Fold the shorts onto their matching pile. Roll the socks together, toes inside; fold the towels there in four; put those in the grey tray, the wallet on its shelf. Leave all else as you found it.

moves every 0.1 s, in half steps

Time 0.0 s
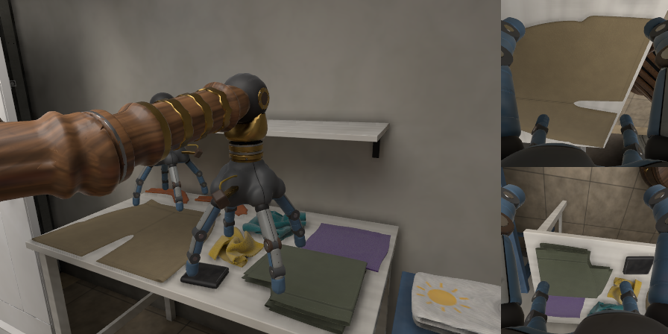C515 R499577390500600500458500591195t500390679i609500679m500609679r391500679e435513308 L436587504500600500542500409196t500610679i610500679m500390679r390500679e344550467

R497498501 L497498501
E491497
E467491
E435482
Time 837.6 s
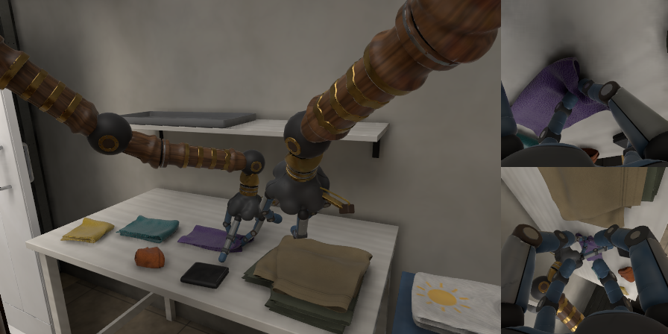C515 R524578433498579562401506489046t500467679i533500679m500533679r467500679e549465306 L491631507485599507590516459004t500500677i641500661m500477676r362500665e409530463

Lt500490492i492500506r507500505
Li492500506m500516492r505500504
L496502497i492500505r504500503
Li492500505r506500504
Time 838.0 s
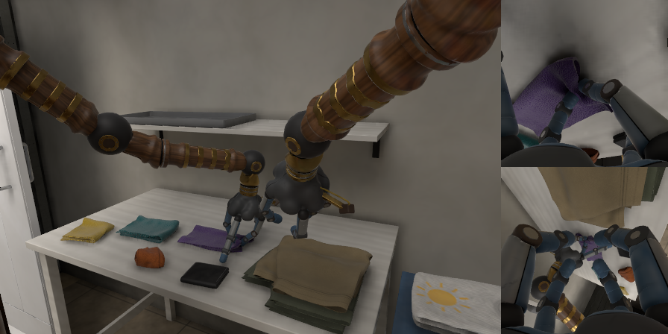C515 R524578433498579562401506489046t500467679i533500679m500533679r467500679e549465306 L491631507485599507590516459003t500500676i633500668m501478676r368500669e409530463

Li492500505r503500502
Li492500505
L496496500i491500505r501500500
L493494499499500498500i492500504r501500501
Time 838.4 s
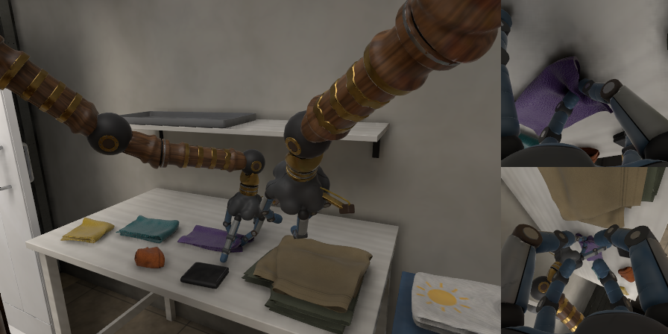C515 R524578433498579562401506489046t500467679i533500679m500533679r467500679e549465306 L491631507485599507590516458003t500500676i621500674m500478676r372500672e409530463

L491492500498500496500i494500503r503500501
L489486501497500495500i495500502r504500502
L488480502497500495500i497500501r502500501
L487478505497500495500r504500502
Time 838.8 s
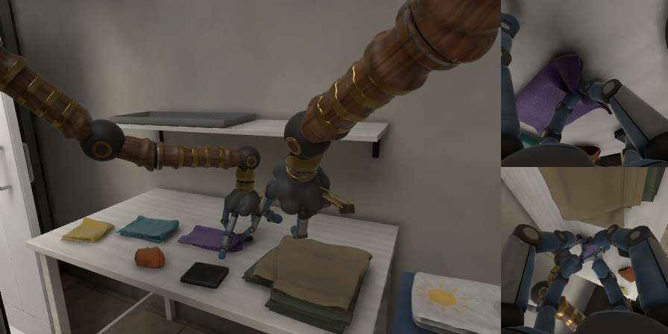C515 R524578433498579562401506489046t500467679i533500679m500533679r467500679e549465306 L489628507489599505590512458003t500501676i615500677m501478676r375500673e404534463

L487480505497500495500r504500502
L488480504498500496500
L488480502498500496500r503500501
L490482503498500496500r503500501
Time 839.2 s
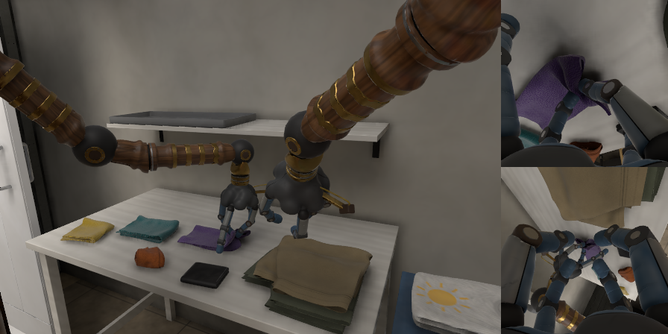C515 R524578433498579562401506489046t500467679i533500679m500533679r467500679e549465306 L487623508492600503590508458003t500501676i615500677m501478676r380500675e398537463

L490486503498500496500r503500501
L493490499r504500501
L496492500t500489493r503500501
hold
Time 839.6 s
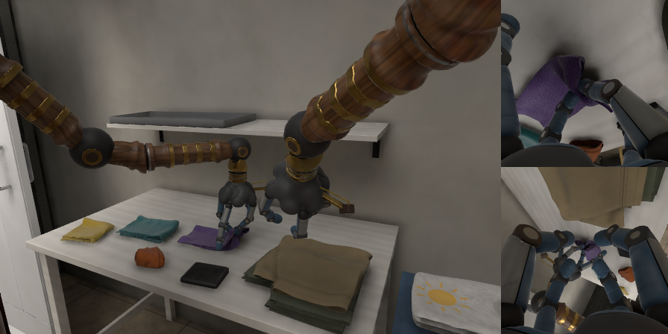C515 R524578433498579562401506489046t500467679i533500679m500533679r467500679e549465306 L486622509494600503590507458003t500501677i615500677m501478676r385500677e396539463

hold
hold
L493492499498500496500
L489486501497500495500
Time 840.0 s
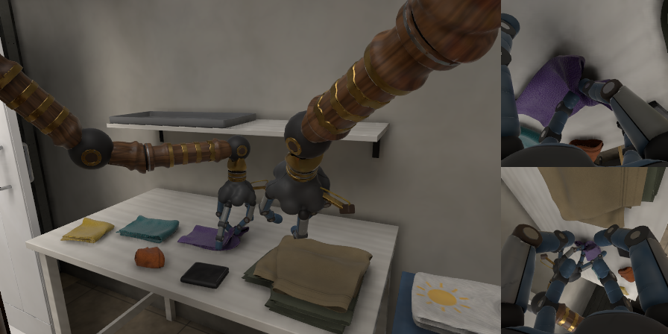C515 R524578433498579562401506489046t500467679i533500679m500533679r467500679e549465306 L486621509494600502590506458003t500501677i615500677m501478676r385500677e395539463

L485482506495500491500
L481480507494500489500
L478478509496500488500
L478478509496500488500
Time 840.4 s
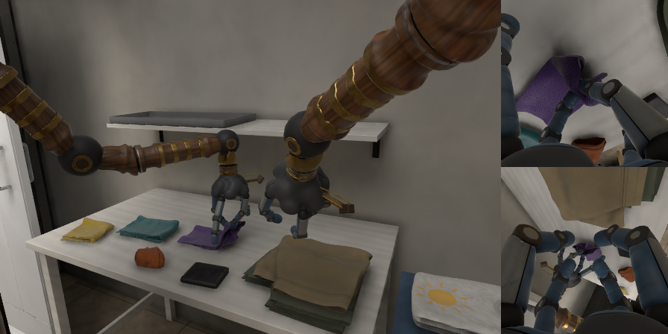C515 R524578433498579562401506489046t500467679i533500679m500533679r467500679e549465306 L482616511503600499591497458003t500501677i615500677m501479675r385500677e388543463

L475482508494500488500
L473486509494500488500
L474486511494500488500
L474488511494500488500
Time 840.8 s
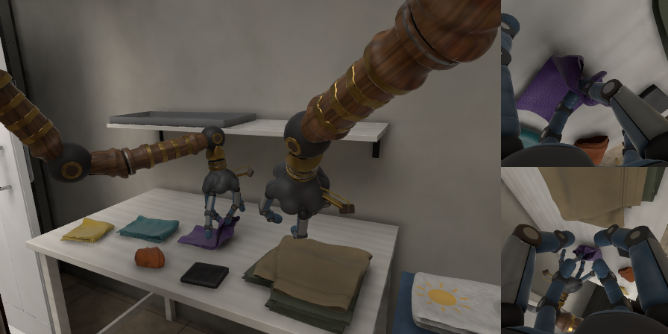C515 R524578433498579562401506489046t500467679i533500679m500533679r467500679e549465306 L478613513513599494590486458003t500501677i615500677m501479675r385500677e381548461

L471490513494500489500
L472492510494500489500
L471490513494500489500
L471494513494500489500
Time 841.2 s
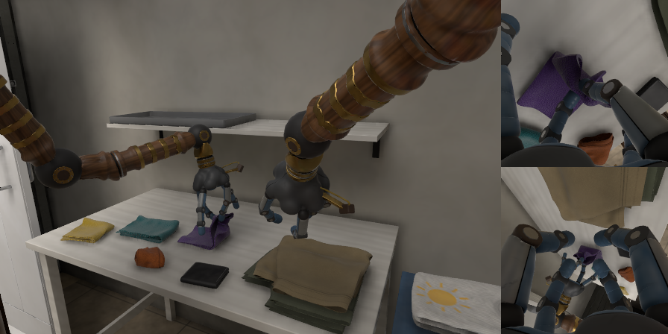C515 R524578433498579562401506489046t500467679i533500679m500533679r467500679e549465306 L473612515520598491588478458003t500501677i615500677m501479675r385500677e375551459

L471496513494500488500
L470498511494500488500
L470500511494500488500
L472502512494500488500
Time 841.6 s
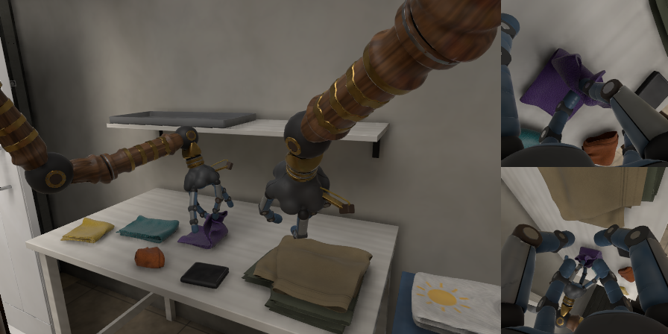C515 R524578433498579562401506489046t500467679i533500679m500533679r467500679e549465306 L466611518530594486585467460003t500501677i615500677m501479675r385500677e370553457

L471506513494500488500
L472506510494500488500
L472508512494500488500
L472510512494500488500
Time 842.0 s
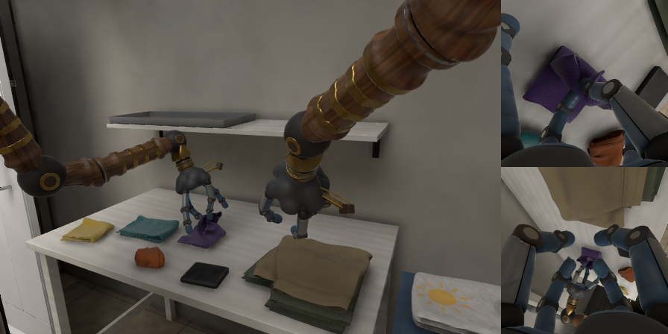C515 R524578433498579562401506489046t500467679i533500679m500533679r467500679e549465306 L461613521539590481582457462003t500501677i615500677m501479675r385500677e366555455

L472512510494500488500
L472512510495500487500
L474512511496500488500
L474512511495500491500
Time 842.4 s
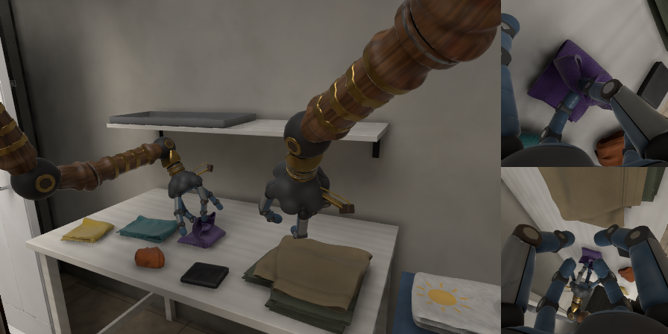C515 R524578433498579562401506489046t500467679i533500679m500533679r467500679e549465306 L456616523547586478577448463002t500501677i615500677m501480675r385500677e362556454

L476514510495500491500
L475516508495498491500
L475518508495498491500
L478518509498500492500
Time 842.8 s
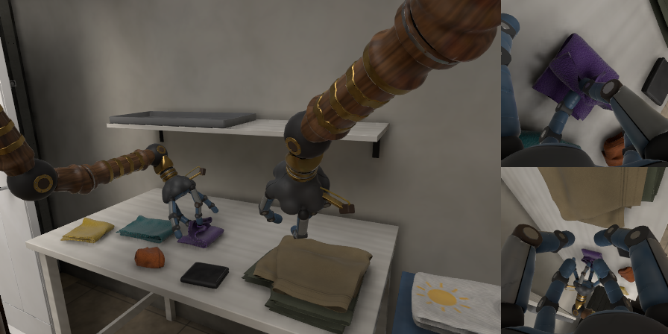C515 R524578433498579562401506489046t500467679i533500679m500533679r467500679e549465306 L451620525552582475574442466002t500501677i615500677m501480675r385500677e360556454

L480516508498500492500
L483514507496500493500
L487510505
L490506503499500498500
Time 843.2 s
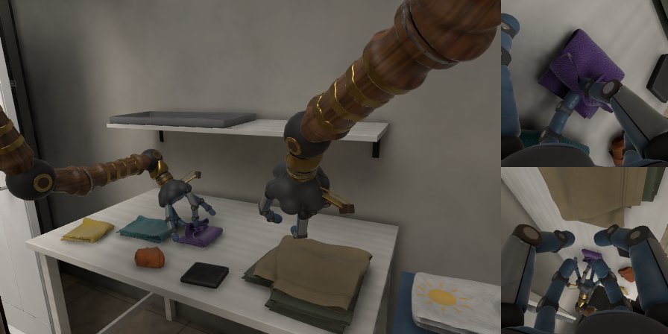C515 R524578433498579562401506489046t500467679i533500679m500533679r467500679e549465306 L448623527556579474572439467002t500501677i615500677m500480675r385500677e359556454

L494504501499500498500
hold
hold
hold
L491498500t500490493i501500500m500512494r499500500
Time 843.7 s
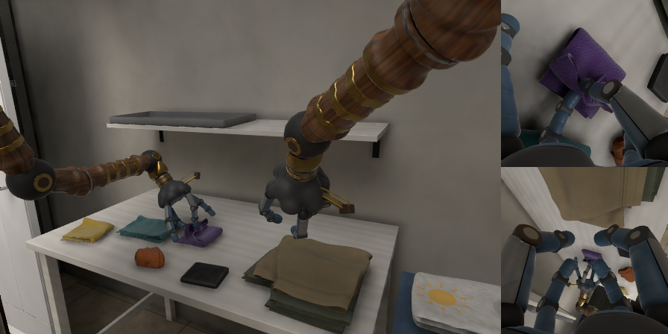C515 R524578433498579562401506489046t500467679i533500679m500533679r467500679e549465306 L448623527556579474571438467002t500501677i615500677m501480675r385500677e359556455

L486496503t500505499i511500495m500502498r489500495
L492494502t500527502i517500491m499487502r480500489
L499494498t500533502i522500486m499479504r478500486
L501494497t500530501i519500486m500479504r481500487
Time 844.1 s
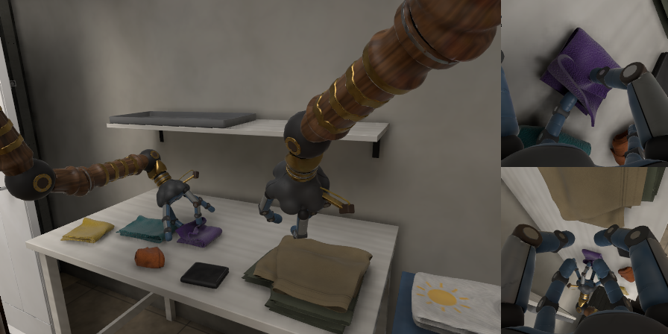C515 R524578433498579562401506489046t500467679i533500679m500533679r467500679e549465306 L447622527556579474571438467044t500530679i635500666m500466677r364500665e358556454

L503494496t500518500i514500489r487500490
L504492498t500508500m500495501
L502492499i504500497
L501494497
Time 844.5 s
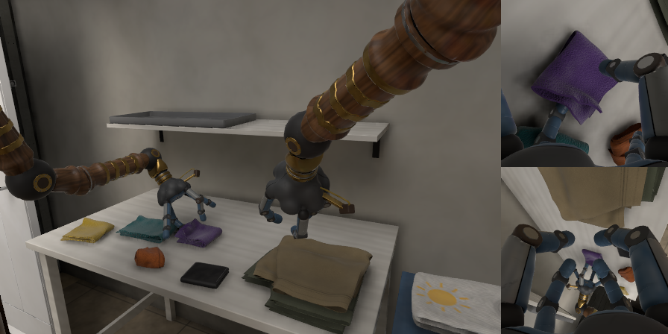C515 R524578433498579562401506489046t500467679i533500679m500533679r467500679e549465306 L448621527556579474571438467065t500542679i646500657m500458679r356500659e358556454

L499494498503500501500r498500498
L497492499
L496490500
L492488502501500502500
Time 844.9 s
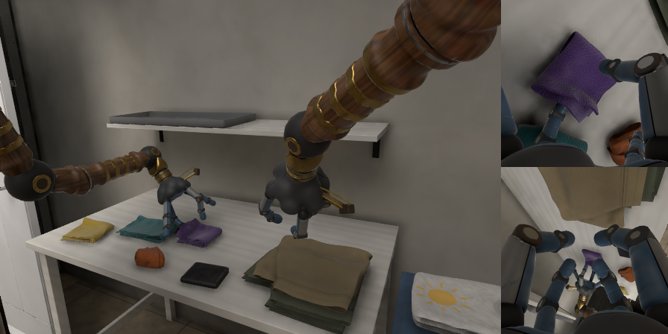C515 R524578433498579562401506489046t500467679i533500679m500533679r467500679e549465306 L448620527555579475572439466065t500542679i646500657m500458679r356500659e358557454

L490484503
L489480501501500502500
L488476502501500502500e493498508
L488472504499500503500
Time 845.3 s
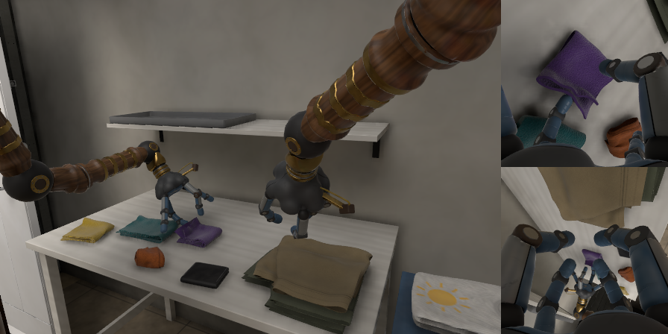C515 R524578433498579562401506489046t500467679i533500679m500533679r467500679e549465306 L446615528554581475573441466065t500542679i646500657m500458679r356500659e357557454

L488468504499500503500
L488466504502500504500
L488466504
L490466503501502502500
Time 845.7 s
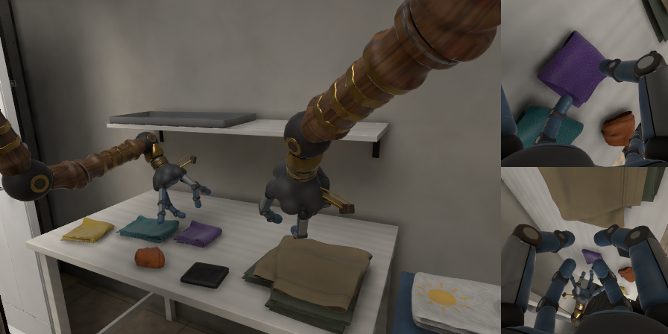C515 R524578433498579562401506489046t500467679i533500679m500533679r467500679e549465306 L444609529552582476574442465065t500542679i646500657m500458679r356500659e357557454

L492466502
L492470502501500502500
L490478503
L492484502
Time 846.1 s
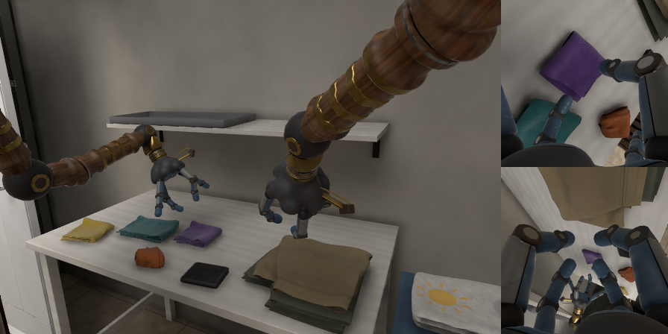C515 R524578433498579562401506489046t500467679i533500679m500533679r467500679e549465306 L442602530551583477575444465065t500542679i646500657m500458679r356500659e357556455

L494488501
hold
hold
L497498499
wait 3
